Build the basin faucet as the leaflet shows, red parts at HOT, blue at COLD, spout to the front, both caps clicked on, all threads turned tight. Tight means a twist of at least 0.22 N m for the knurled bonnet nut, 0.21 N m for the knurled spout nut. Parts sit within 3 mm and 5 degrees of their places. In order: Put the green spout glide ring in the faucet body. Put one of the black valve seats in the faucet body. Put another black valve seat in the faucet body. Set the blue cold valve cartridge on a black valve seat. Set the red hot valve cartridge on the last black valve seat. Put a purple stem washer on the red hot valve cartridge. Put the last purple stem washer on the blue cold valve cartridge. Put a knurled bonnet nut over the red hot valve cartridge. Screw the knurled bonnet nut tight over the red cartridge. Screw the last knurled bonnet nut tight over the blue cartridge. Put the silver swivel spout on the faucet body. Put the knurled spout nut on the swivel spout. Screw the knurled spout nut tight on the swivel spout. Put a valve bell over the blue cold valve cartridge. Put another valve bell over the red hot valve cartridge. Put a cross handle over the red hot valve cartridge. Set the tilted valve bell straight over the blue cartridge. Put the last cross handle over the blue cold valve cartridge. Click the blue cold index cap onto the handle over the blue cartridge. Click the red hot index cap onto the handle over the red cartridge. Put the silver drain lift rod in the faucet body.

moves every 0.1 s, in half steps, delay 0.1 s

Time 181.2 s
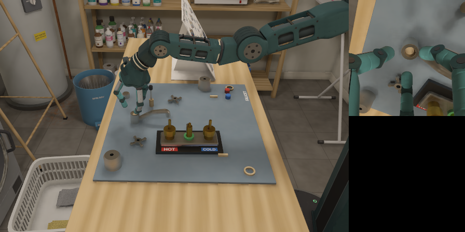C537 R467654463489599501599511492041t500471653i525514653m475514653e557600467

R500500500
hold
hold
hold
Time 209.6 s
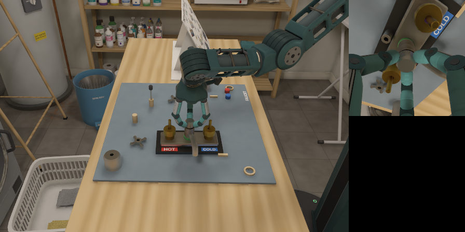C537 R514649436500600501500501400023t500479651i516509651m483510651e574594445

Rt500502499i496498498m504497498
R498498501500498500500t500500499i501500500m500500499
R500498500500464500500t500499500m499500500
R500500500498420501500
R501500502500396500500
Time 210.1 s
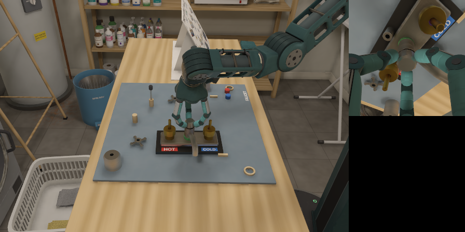C537 R514649436500600500519500402026t500478651i518511651m482510652e576595445

R501500502500390500500t500501500
R501500502500390500500m501499500
R501500502500392500500i498499499
R500500500500392500500t500502499i498499499
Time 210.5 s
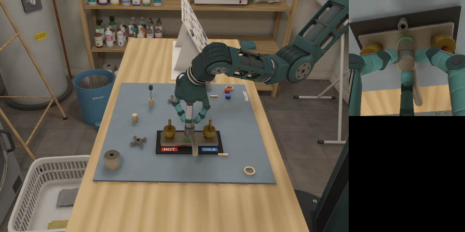C537 R514649436500600500585500448027t500478651i518511651m482511652e586608451

R498500501500394500500t500498501i500500501
R498500501500428500500t500503499i495497498m506497497
R500500500500476500500t500507498i489493495m512493494
R501500502500532500500t500511496i485491492m516491492
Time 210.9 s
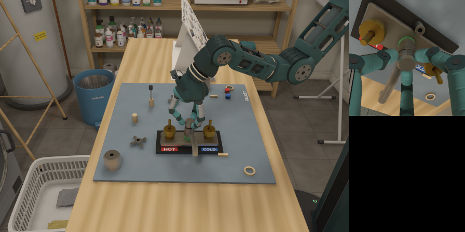C537 R514649436500600500600500508025t500478651i518510652m483510652e590612457

R500500500500580500500t500506498i490494495m511494495
R500500500500604500500t500505498i492495496m509495495
R500498500500610500500t500506497i490494495m511494494
R500498500500610500500t500508497i488493494m513493493
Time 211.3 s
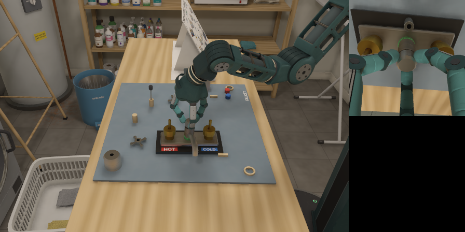C537 R514649436500600500587500450023t500479651i517510651m483510651e588610453

R500500500501610502500t500509496i487493493m514492492
R500498500501608502500
R500498500500606500500t500507497i489494495m512493494
R500498500500572500500t500503499i495497498m505497498
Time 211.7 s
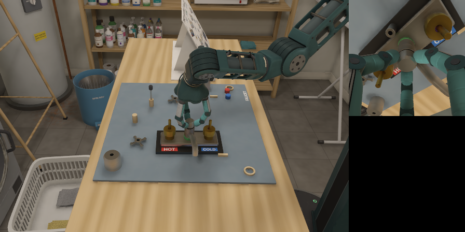C537 R514650436499600500522500402023t500479651i517510651m483510651e579600447

Rt500499500i501500500m499500500
R500498500499468498500
R500500500499418498500
R503500500500396500500
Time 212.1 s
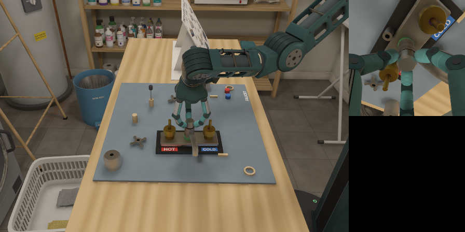C537 R513649436500600500519500402026t500478651i519511651m482510652e576595446

R501500502500392500500
R501500502500390500500
R501500502500390500500
R501500502500392500500
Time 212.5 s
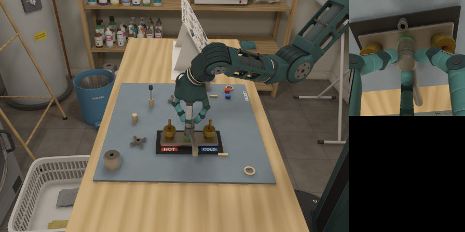C537 R514649436501600500585499448027t500477651i519511651m482510652e586608451

R500500503498396501500t500498501i501500501
R498500501500428503500t500503499i495497498m506497498
R498500501501474502500t500508497i488493494m512493494
R500500500500532500500t500511495i485491492m515491492
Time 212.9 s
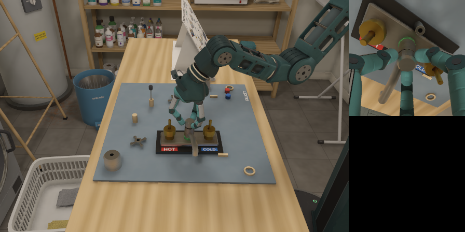C537 R514649436499600500600501508025t500478651i518511651m483510651e591613457

R500500500499580498500t500507497i489494494m512493494
R500498500500604500500i490494495
R500498500500610500500t500508497i488493494m513493493
R500498500500610500500i487493494m514492493
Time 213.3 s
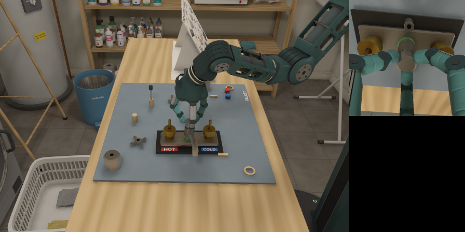C537 R514650436500600500587500450023t500479650i517510651m483510651e589610453

R500498500500608500500
R500498500500608500500
R500498500500606500500
R501498502503572500500
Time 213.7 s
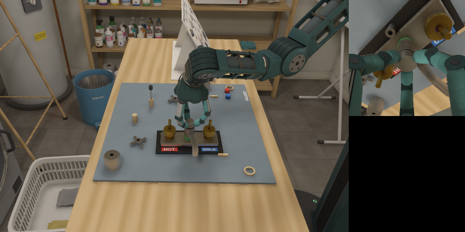C537 R514650436500600500522500402023t500479651i517510651m483510651e579600447

R501498502502528499500
hold
R501498502498500501500
hold
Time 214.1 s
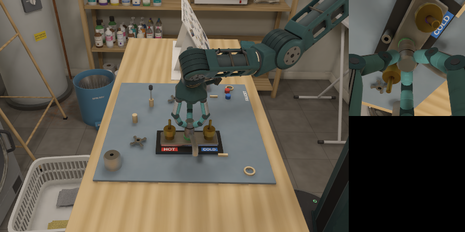C537 R514650436500600501500501400023t500479651i517510651m483510651e574593445

hold
Rt500507497i489494494m512493493
R500498500500492500500t500503499i495497498m505497498
R500498500500454500500t500499500i501500500m499500500
R502498499499412498500
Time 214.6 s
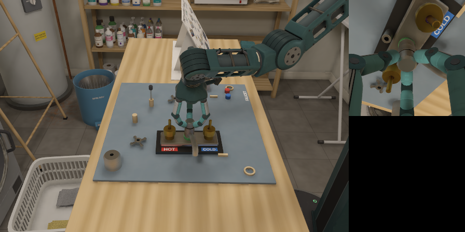C537 R514650436500600501502501400023t500479651i517510651m483510651e574594445

R503500500500394500500
R501500502500392500500
R501500502500392500500
R500500500500392500500
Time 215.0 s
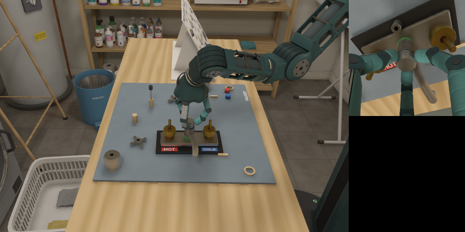C537 R514649436500600500568500427027t500477651i518511651m482510652e584606450

R501500502500390500500
R500500503500398500500t500497501i502501501m501499501
R498500501498438501500t500499501i498499500m502499500
R500500500498486501500t500505499i492495497m508495497
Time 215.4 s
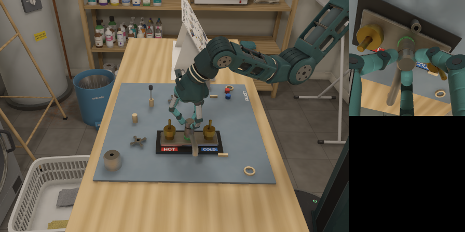C537 R514649436500600501600500499027t500477651i519511652m482510652e590612457

R501502502500542500500t500511496i485492493m514492492
R501502502502588499500t500511495i485491492m515491491
R500500500500606500500
R499498498500610500500i487493493m514492492
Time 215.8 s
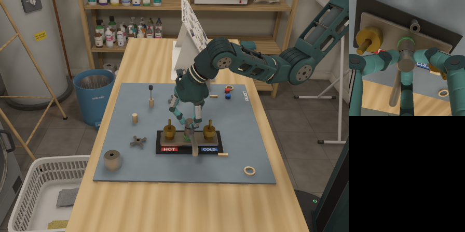C537 R514650436500600500597500475023t500480651i517510651m483510652e590611455

R499498498500610500500
R500498500501610502500t500508497
R500498500501608502500
R500498500500600500500t500506498i490495496m511494495
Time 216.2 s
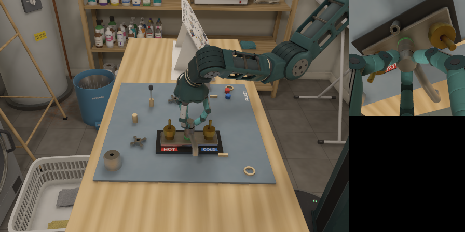C537 R514650436500600500546500411023t500480651i517510651m483510651e581602448

R498498501500564500500t500502499i497498499m504498499
R498498501500514500500t500499500i501500500m499500500
R500498500500456500500
R500500500500412500500
